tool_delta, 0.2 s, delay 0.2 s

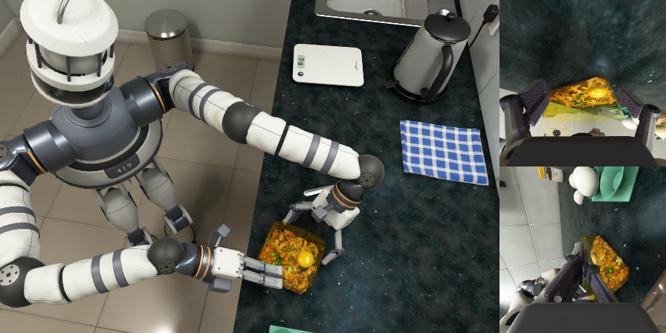R 55 777 195, 90 43 -7, -43 90 2, 0. L 139 835 296, -43 84 -33, 60 0 -80, 113. Camera 1766, 0 86 51, 100 0 0

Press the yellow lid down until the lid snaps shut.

R528540501501492497500 L501500502500500500500
